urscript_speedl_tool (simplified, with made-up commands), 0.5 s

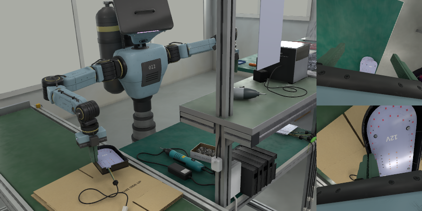R -294 672 1182, 0 100 0, 86 0 50, 2. L 358 512 1769, 0 100 0, 74 0 67, 110. Camera 772, -2 36 93, 100 5 0

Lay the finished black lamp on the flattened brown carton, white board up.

right: speedl(in_tool([-0.001, -0.001, 0.092, 0.00, 0.00, 0.00]), a=5)
right: rq_move(254)
left: speedl(in_tool([0.000, 0.000, 0.000, 0.00, 0.00, 0.00]), a=5)
left: rq_move(0)
